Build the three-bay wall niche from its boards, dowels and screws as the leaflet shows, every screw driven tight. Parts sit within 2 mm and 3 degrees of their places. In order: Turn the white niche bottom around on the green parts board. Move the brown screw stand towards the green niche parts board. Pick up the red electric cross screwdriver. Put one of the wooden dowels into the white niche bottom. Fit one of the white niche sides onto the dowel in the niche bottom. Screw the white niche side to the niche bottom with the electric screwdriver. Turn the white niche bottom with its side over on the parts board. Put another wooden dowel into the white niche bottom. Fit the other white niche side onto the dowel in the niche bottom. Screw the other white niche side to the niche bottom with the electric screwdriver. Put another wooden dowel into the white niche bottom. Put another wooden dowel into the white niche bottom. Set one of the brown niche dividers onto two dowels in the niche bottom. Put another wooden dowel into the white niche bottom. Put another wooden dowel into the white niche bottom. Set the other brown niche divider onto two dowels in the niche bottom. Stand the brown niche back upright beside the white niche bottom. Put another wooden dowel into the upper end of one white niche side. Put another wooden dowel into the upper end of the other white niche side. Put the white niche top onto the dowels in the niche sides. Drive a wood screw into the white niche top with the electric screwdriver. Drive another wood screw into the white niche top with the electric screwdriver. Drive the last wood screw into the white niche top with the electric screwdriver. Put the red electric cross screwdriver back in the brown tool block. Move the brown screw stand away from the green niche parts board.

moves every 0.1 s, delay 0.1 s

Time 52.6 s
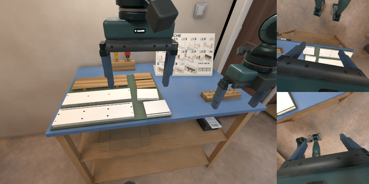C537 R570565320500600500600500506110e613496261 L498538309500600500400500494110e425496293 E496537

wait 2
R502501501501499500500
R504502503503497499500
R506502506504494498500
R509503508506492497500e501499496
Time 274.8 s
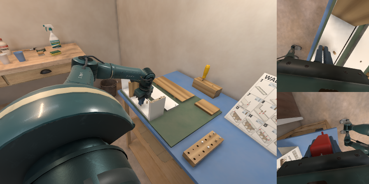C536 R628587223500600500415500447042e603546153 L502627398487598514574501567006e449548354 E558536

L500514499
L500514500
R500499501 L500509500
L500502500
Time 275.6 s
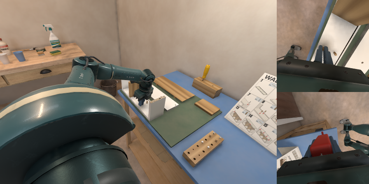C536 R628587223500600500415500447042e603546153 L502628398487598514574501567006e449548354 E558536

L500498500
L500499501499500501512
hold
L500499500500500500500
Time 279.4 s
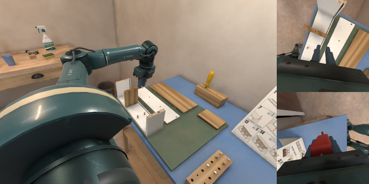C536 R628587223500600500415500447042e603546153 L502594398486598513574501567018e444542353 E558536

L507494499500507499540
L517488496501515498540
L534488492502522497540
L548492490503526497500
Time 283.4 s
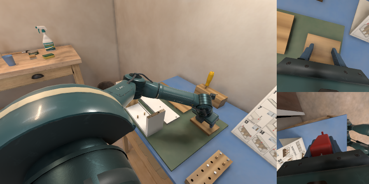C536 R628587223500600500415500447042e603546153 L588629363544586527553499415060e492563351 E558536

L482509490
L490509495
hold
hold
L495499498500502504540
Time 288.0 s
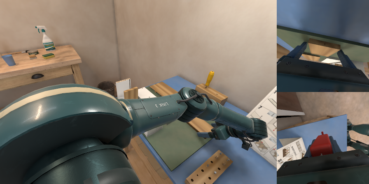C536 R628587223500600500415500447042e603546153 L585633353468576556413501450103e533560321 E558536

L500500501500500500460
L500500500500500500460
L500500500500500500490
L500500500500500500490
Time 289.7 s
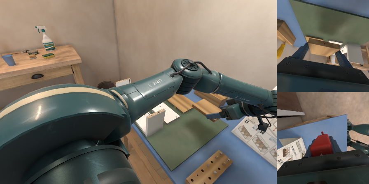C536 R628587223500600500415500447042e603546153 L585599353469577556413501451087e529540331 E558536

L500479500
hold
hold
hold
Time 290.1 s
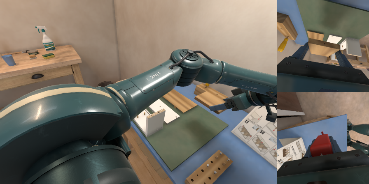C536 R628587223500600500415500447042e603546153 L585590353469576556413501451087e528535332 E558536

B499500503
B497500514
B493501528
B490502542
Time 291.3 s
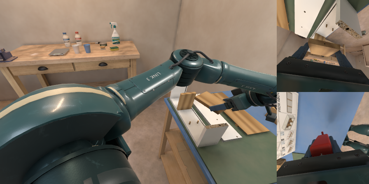C536 R628587223500600500415500447042e602546150 L585590353469577556413501451087e532535331 E558536

B490502541
B493502527
B497501513
hold
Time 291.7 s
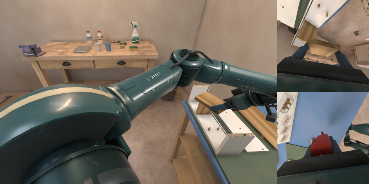C536 R628587223500600500415500447042e603546152 L585590353469577556413501451087e529535332 E558536

hold
hold
hold
L500495500502494494500
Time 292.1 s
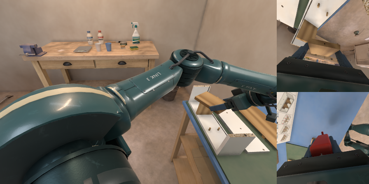C536 R628587223500600500415500447042e603546153 L585590353469576556413501451087e528535332 E558536

L501489499504488488500
L502482499505483483500e494485504
L503478498506479479500e493481504
L504477498506477477500
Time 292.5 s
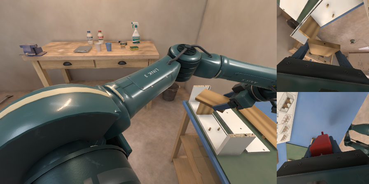C536 R628587223500600500415500447042e603546153 L586583352474580555431524432087e526530334 E558536

L505479498506477477500
L505482499507477478500
L504485498507478478500
L504488499507477477500
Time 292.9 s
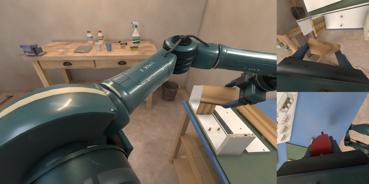C536 R628587223500600500415500447042e603546153 L588576352482582554464546419087e524527335 E558536

L505492499507477477500
L505496499507477477500
L504499499507477477500
L504503499506477477500
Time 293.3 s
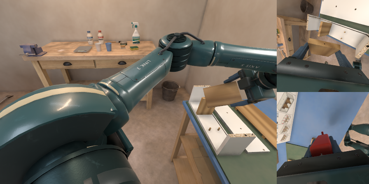C536 R628587223500600500415500447042e603546153 L590573351491581558511558420087e522527337 E558536

L505506499506477477500
L505510499507477477500
L504514499507477477500
L503518499507477477500
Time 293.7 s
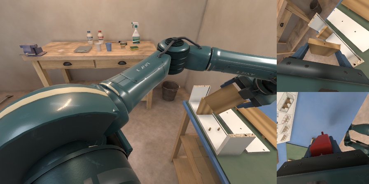C536 R628587223500600500415500447042e603546153 L592577351498577564561551440087e521531338 E558536

L503520499507477477500
L503524499507477477500
L503528499506477477500
L503531500506477477500
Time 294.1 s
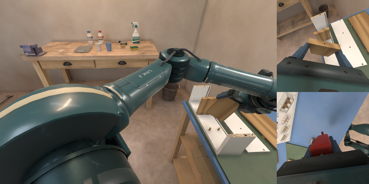C536 R628587223500600500415500447042e603546153 L593586351500571570589532467087e522536338 E558536

L502531500506478478500
L501526500506481481500
L500520499505486485500
L500510500503492492500
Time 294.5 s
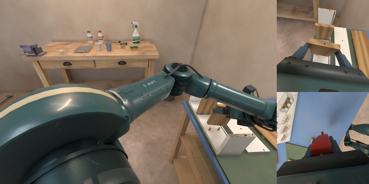C536 R628587223500600500415500447042e603546153 L594598351499566576600505497087e525546335 E558536

L500503500
hold
L499499500499500500500
hold
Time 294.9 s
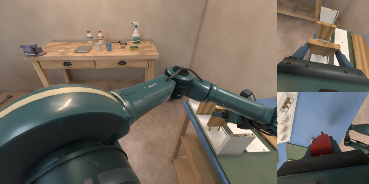C536 R628587223500600500415500447042e603546153 L594600351498565576600500502087e526549334 E558536

L500500500
L500505499500500499500
L500509499
L500509500
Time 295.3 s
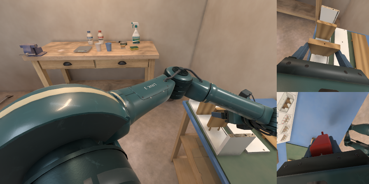C536 R628587223500600500415500447042e603546153 L594602350499565576600499502087e526549334 E558536

L500507500499500499500
L500507499
L500508500500500500500
L500510500
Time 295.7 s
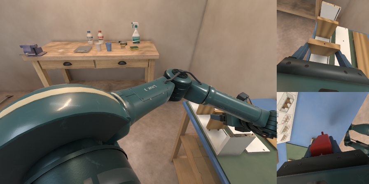C536 R628587223500600500415500447042e603546153 L594605350499566575600499502087e525551334 E558536

L500514500
L500518500
L500521500
hold
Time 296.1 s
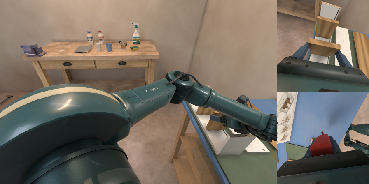C536 R628587223500600501415500447042e604546154 L595606351499563577600499502088e527552333 E558536

L499517499
L499508499
L499501499
L499499499
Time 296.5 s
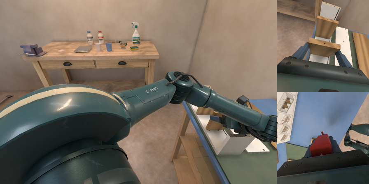C536 R628587223500600500415500447042e603546153 L594606351499564577600499502087e526552333 E558536

hold
hold
hold
L500499500499500500510
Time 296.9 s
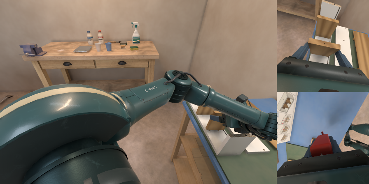C536 R628587223500600500415500447042e603546153 L594606350499565576600499502087e526552334 E558536

hold
hold
hold
L499499500
L499490500
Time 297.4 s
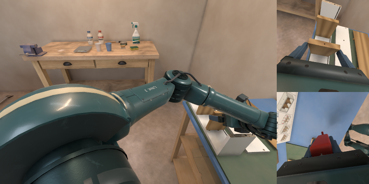C536 R628587223500600500415500447042e603546153 L594606350499566575600499502097e526552334 E558536

L500479500
L500474500
L500476500
L500484500
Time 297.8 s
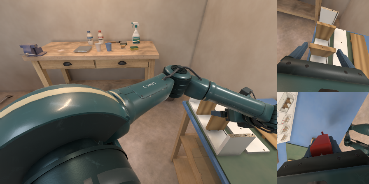C536 R628587223500600500415500447042e603546153 L594596350500566575600499502097e525547335 E558536

hold
hold
hold
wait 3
L501500500
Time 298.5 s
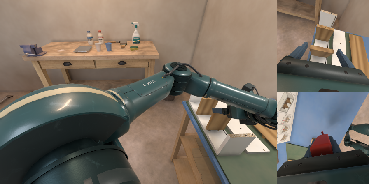C536 R628587223500600500415500447042e603546153 L594595350499566575600499502097e525546335 E558536

hold
L500500500
hold
L500499500
L500493500
L500486500
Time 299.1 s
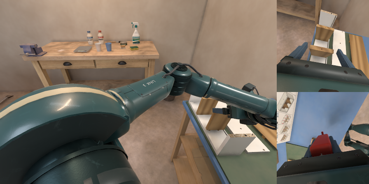C536 R628587223500600500415500447042e603546153 L594595350499566575600499502097e525546335 E558536

L500482500
L500483500
L500489500499500500500
L500496500
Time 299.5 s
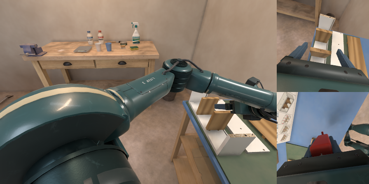C536 R628587223500600500415500447042e603546153 L594588350500566575600499502097e525543336 E558536

hold
hold
hold
B501501498
B502505494
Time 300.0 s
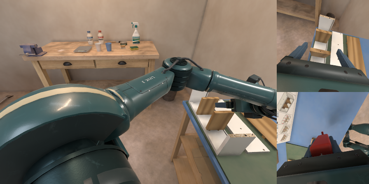C536 R628587223500600500415500447042e603546153 L595587350499566575600499502097e525542336 E558536

B503509489
B504512484
B506516479
B507519475
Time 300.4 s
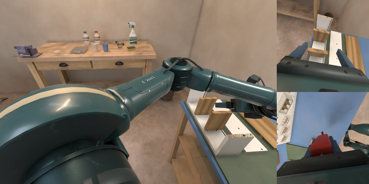C536 R628587223500600500415500447042e603546153 L595587350500566575600499502097e525542336 E558536

B509522471
B510525467
B511528463
B511531461
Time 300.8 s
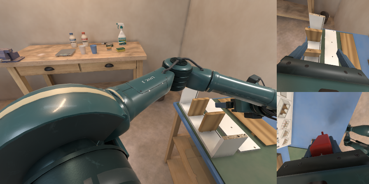C536 R628587223500600500415500447042e603546153 L595587351499566575600499502097e525542336 E558536

B513533458
B514535455
B514535453
B515536452
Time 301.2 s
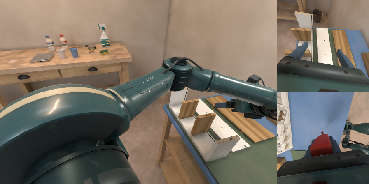C536 R628587223500600500415500447042e601546153 L595587350499566575600499502097e526542337 E558536

B515538451
B515538450
B515538450
B516538450
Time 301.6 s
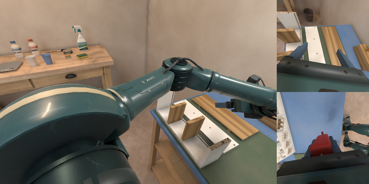C536 R628587223500600500415500447042e601546153 L595587350499566575600499502097e526542337 E558536

B515538451
B515537452
B514535454
B513533456
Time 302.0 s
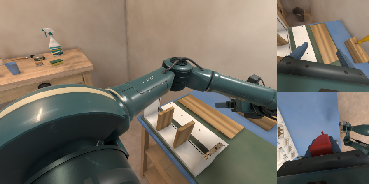C536 R628587223500600500415500447042e603546153 L595587350499566575600499502097e525542336 E558536

B512531459
B512530461
B511527465
B509524468
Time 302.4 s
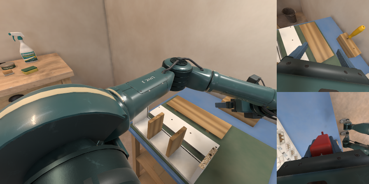C536 R628587223500600500415500447042e602546153 L595587350499566575600499502097e526542337 E558536

B508521473
B506518477
B505515481
B504511486
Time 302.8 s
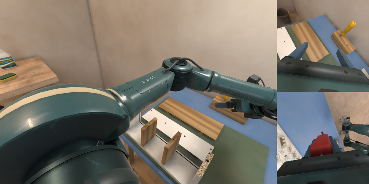C536 R628587223500600500415500447042e603546153 L595587350499566575600499502097e525542336 E558536

B503507491
B501503495
hold
hold
